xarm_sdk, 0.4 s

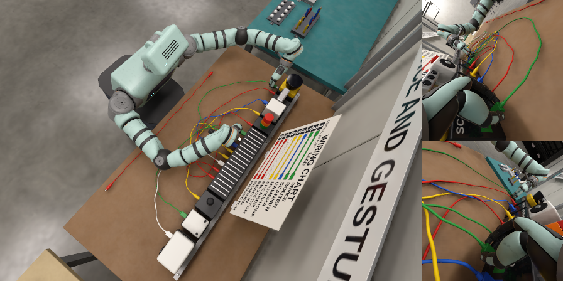R 624 15 55, 12 2 -99, 0 100 2, 13, tips 12 25 104, 18 50 105, 4 51 105. L 622 389 54, 10 -2 -99, -1 100 -2, 13, tips 12 -25 105, 17 -51 105, 4 -52 105. Base. Camera 731 -424 1025, -17 33 -93, 81 59 6
right.set_servo_cartesian([623.8, 14.6, 54.6, 178.8, 6.8, -179.9])
right.set_gripper_position(139)
right.move_thumb(12.3, 25.0, 104.1)
right.move_index(18.2, 50.2, 105.2)
right.move_middle(3.5, 51.3, 105.0)
left.set_servo_cartesian([622.3, 388.8, 54.0, -179.0, 5.9, -179.1])
left.set_gripper_position(140)
left.move_thumb(11.9, -25.4, 104.5)
left.move_index(17.5, -50.7, 104.7)
left.move_middle(3.9, -51.8, 105.3)
base.move(0.0, 0.0, 0.0)

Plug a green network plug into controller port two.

right.set_servo_cartesian([628.0, 15.0, 53.7, 179.2, 7.3, -180.5])
right.set_gripper_position(0)
right.move_thumb(14.2, 39.3, 99.3)
right.move_index(17.6, 41.5, 102.4)
right.move_middle(3.7, 46.0, 103.3)
left.set_servo_cartesian([626.3, 389.3, 53.5, -178.2, 7.3, -177.9])
left.set_gripper_position(0)
left.move_thumb(13.6, -39.5, 100.5)
left.move_index(17.3, -41.5, 101.9)
left.move_middle(4.0, -48.0, 103.7)
base.move(0.2, 0.0, 0.0)
